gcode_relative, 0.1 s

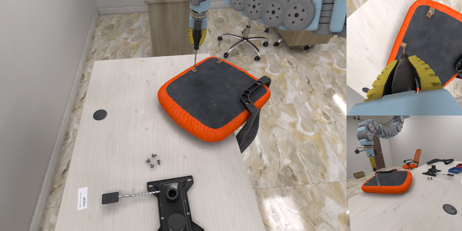R 790 95 248, 1 0 -100, -56 -83 0, 18. Base. Camera -20 592 854, 57 -25 -78, -43 -90 -2

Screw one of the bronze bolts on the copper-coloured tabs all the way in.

G91 G1 X-0.2 Y-0.4 Z-1.7 A0.0 B0.0 C0.0 S4.3
